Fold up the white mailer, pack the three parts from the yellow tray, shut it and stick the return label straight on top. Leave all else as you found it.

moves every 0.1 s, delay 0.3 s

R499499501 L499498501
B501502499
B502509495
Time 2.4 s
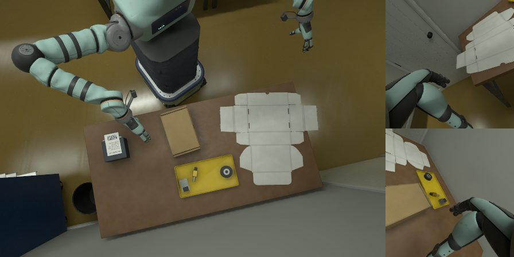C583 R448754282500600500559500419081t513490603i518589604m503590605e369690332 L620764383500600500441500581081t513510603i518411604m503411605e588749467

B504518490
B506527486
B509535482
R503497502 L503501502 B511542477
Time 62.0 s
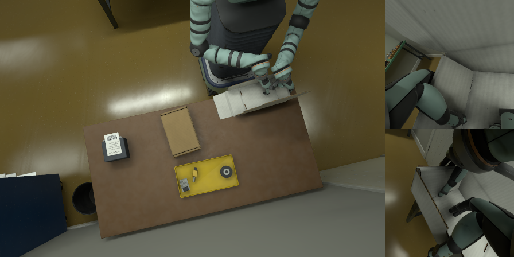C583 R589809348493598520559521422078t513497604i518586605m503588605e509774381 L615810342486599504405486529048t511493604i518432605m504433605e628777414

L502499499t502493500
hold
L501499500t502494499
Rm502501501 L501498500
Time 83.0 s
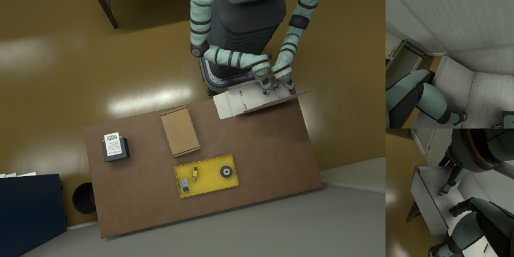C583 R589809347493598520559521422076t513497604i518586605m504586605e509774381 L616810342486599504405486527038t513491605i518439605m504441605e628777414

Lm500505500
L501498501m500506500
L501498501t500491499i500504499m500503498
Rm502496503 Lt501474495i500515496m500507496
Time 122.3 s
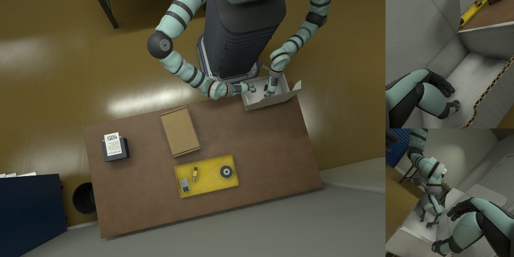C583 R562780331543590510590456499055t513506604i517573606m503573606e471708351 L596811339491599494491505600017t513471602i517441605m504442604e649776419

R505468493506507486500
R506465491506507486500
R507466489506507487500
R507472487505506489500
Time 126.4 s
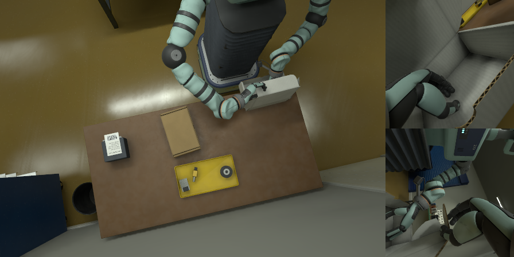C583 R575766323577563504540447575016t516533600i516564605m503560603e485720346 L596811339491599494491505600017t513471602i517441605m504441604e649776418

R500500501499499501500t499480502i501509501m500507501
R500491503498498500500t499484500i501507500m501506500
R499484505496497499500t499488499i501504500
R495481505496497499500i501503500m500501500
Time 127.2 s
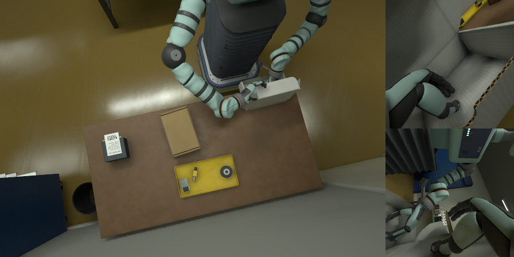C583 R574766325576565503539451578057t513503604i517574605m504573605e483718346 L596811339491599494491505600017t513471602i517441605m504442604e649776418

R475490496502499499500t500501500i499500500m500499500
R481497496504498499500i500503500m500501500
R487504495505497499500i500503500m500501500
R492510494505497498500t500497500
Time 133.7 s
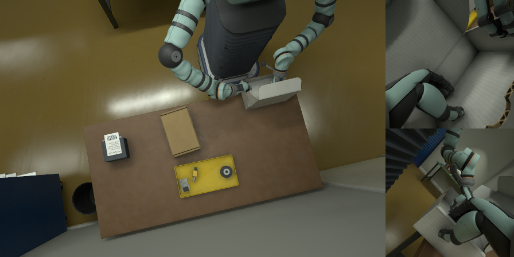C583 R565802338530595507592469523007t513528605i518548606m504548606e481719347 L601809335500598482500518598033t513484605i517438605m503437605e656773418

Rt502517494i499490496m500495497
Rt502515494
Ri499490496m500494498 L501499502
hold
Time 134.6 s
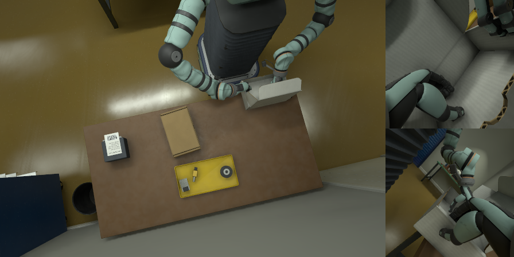C583 R565802338530595507592469523004t513530604i517546605m503547605e481719347 L602809335500598482500518598033t513484605i517438605m503437605e656773418

R489499491 L490499489
R486499489e497497501 L486498487m500501500
R483499486 L484498485
R479499482500501500500 L479499481500501500500
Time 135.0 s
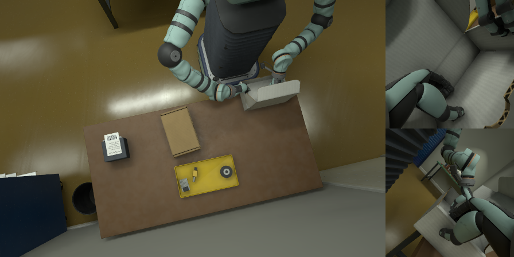C583 R562802336530595507592469523004t513530604i517546605m503546605e479718348 L599809332500598483500517598033t513484605i517438605m503437605e652773414

R474498478 L473499477e476491473
R468498472 L467498472e470487469
R463499468 L463498467e463483466
R464499469499501500500 L464498468500501501500
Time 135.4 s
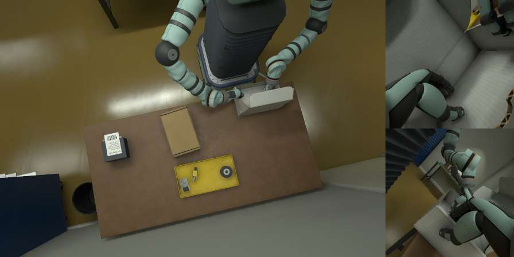C583 R552802327530595507592469522004t513530604i517546605m503546605e477717349 L589809323500599483501517599033t513484605i517438605m503438605e643771405

R470498474 L469497474
R475498479 L475497479499501500500e472479477
R479498482500501501500 L479498482e476476477
R483498485 L483498485e479476479
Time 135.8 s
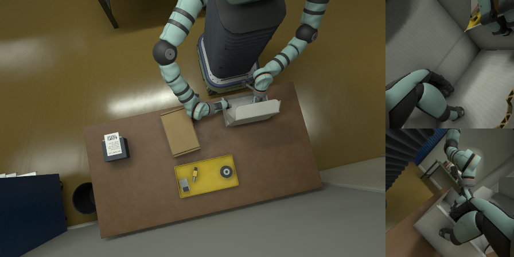C583 R538802315531595506592469522004t513530604i517546605m503546605e476718350 L575809310500599484502516599033t513484605i517438605m503438605e631765394

R487498489t501514495 L487498488m500499500e483479483
R492498493 L492498493e488485489
R497498498 L497497498
hold
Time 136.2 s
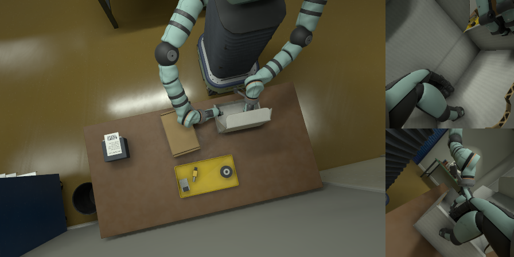C583 R529802307530595506593469521004t513530604i517546605m503546605e478720349 L565809301500598483502517598033t513484605i517438605m503438605e618754383

hold
hold
hold
hold
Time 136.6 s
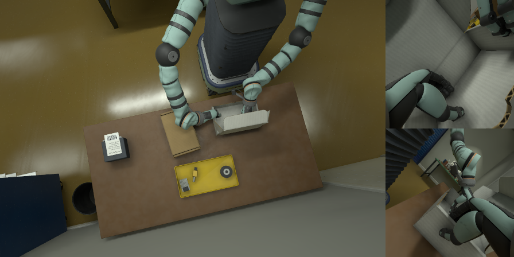C583 R528802306530595506593469521004t513530604i517546605m503546605e478721349 L564809301500598483502517598033t513484605i517438605m503437605e617752382

R501498502
hold
R501497502
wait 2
Rt500511497i500492497m500496498 L501496504
Rt500504499i500497499m500499499 L501493506e506498498
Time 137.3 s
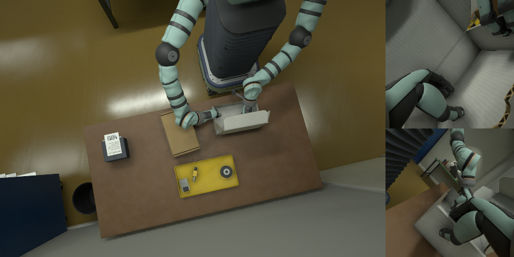C583 R528801306530595506593469521004t513530604i517546605m503546605e478720349 L564809301500598483502517598033t513484605i517438605m503437605e617752382

Rt500499500i500501500m500501500 L500482505e511492492
Ri499502500m500502500 L501469503t500503500i500497500m500497500e515487488
R501493501t500498500i500502500m500502500 L502464505500501501500t500509500i500491500m500492500e517489490
R501486501t500501500i500499500m500499500 L504464510500502501500t500514500i500486500m500486500
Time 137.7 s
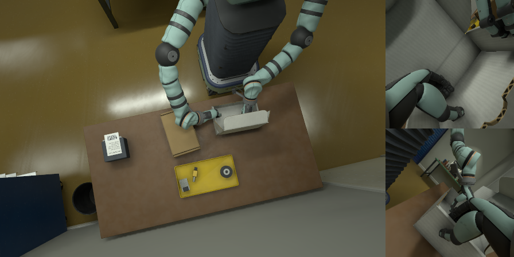C583 R528801306530595506593469521005t513529604i518547605m503547605e478720349 L564807302500598483502517598033t513484605i517438605m503437605e619752382

R499474502t500498500i500502500m500503500 L512469521501503502500t500514500i500486500m500487500
R495464502t500492500i500510500m500510500 L521476531501504502500
R487462500t500486500i500516500m500516500 L531482534500505502500e546511514
R478465499t500482500i500519500m500517500 L540486532500505503500e551507517
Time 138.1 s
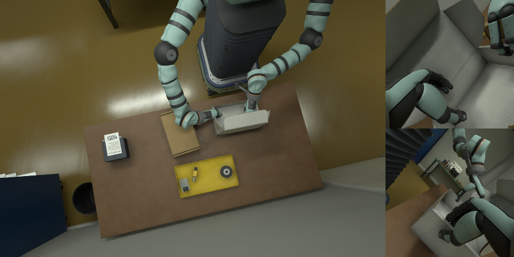C583 R528798306530595506593469521009t513527604i518548606m503548605e477718349 L565792305498598482504518598053t513493605i517428605m503428605e627749379

R473468504t500480500i500519500m500519500 L544489529501505503500
R471470511t500486500i500514500m500514500 L545490528501505502500
R470471520t500492500 L545489527501504502500
R470471527 L544489526501504503500e548490525
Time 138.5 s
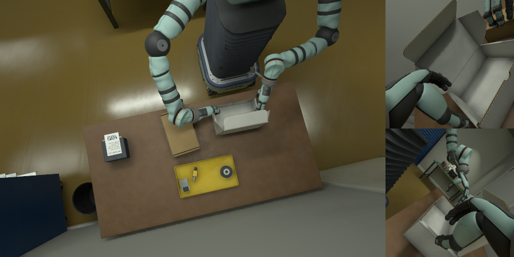C583 R520782305530595506593469521039t513513604i518565606m503564605e470708352 L580785319493598483511518598066t513500605i517421605m503422605e647754385

R470473533 L543489525501504502500
R471476536 L542490524501504502500
R476480534 L542490523501504503500
R481485528 L543490523501504503500
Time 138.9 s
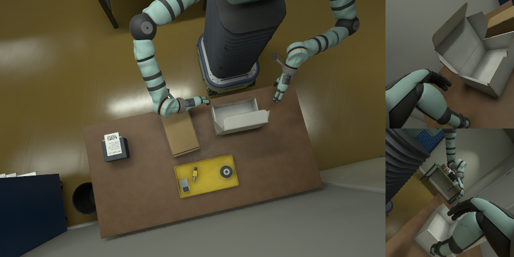C583 R507770315530595506593469521061t512502604i518576606m503576605e459697362 L599780330488598484517518597066t513500605i517421605m503422605e669753397

R490491516 L545490523501504502500
L547489524501505502500
R500499501 L547489524500505503500
L548489523500505503500
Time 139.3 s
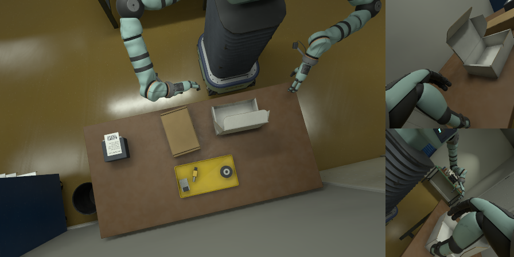C583 R496762328530595506593469521062t512502604i518576606m503576605e449689378 L620775342483598486523518596066t513500605i517421605m503422605e692741416

L548489524501505503500
L547488524501504503500
L543489521501504502500
L539491518501504502500
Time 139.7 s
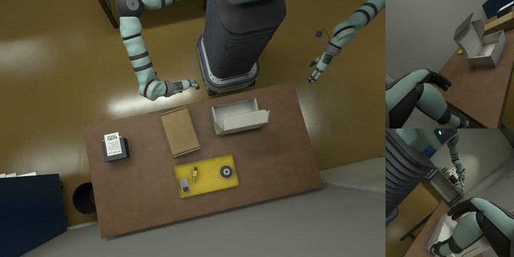C583 R496763328530595506593469521062t512502604i518576606m503576605e449689378 L640771352478597488530518594066t513500605i517421605m503422605e704719435

L537491515500503502500
L536491514500503502500
L534492515500503502500e496486518
L532492515500503502500e496490516
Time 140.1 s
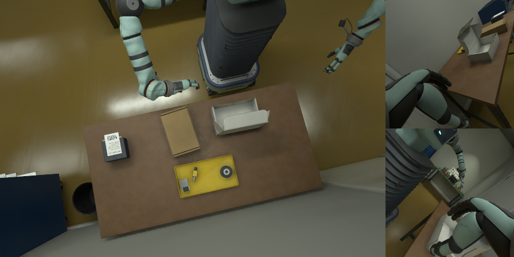C583 R496763328530595506593469521062t512502604i518576606m503576605e449689377 L656767360475596490534518592066t513500605i517421605m503422605e705700444

L531492514500504502500e496491512
L530492513500504502500e497497512
L521493509e499503510
Le500503506
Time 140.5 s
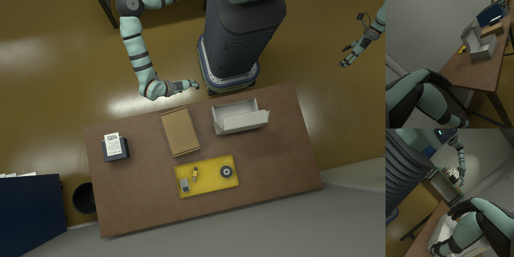C583 R496763328530595506593469521062t512502604i518576606m503576605e449689377 L671764366472596492537519591066t513500605i517421605m503422605e703691451

L501498503
hold
R500498501
hold
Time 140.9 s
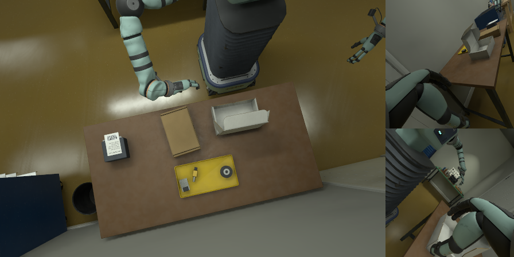C583 R496763328530595506593469521062t512502604i518576606m503576605e449689377 L678762368470595492540520590066t513500605i517421605m503422605e702691455

hold
L499498502
R499499501 L498498502
hold
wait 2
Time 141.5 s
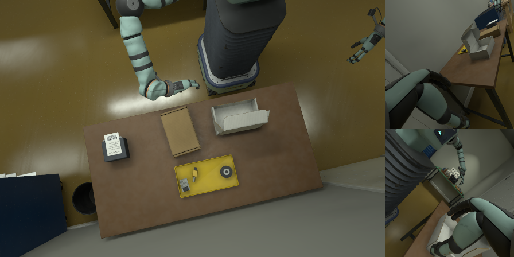C583 R497762328530595506593469521062t512502604i518576606m503576605e449689377 L678762368470595492540520590066t513500605i517421605m503422605e702691455

B501497500
B505489500
B510480500
B514471500
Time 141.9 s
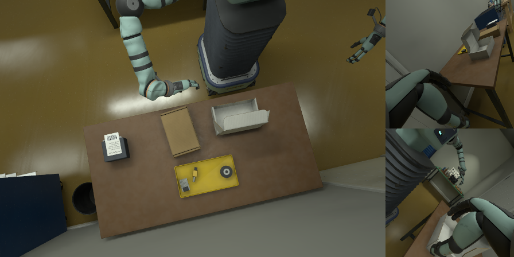C583 R496762328530595506593469521062t512502604i518576606m503576605e449689377 L678762368470595492540520590066t513500605i517421605m503422605e702691455

B517462499
B521455499
B524449499
B526445499
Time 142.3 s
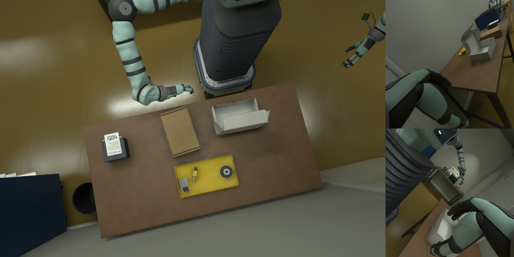C583 R488762321530595506593470521062t512502604i518576606m503576605e442690372 L669763362470595492540520590066t513500605i517421605m503422605e695691450

B527442499
B528441499
B528440499
B527442499
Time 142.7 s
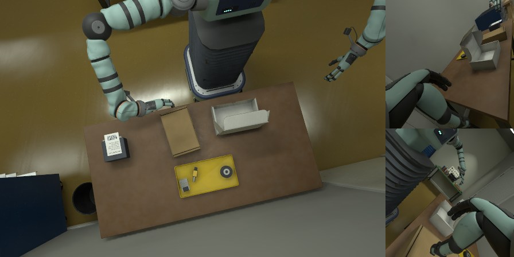C583 R467762306530595506593469520062t512502604i518576606m503576605e423689357 L649762345470595492540520590066t513500605i517421605m503422605e676691434

B525445500
B523451500
B520457499
B517464499
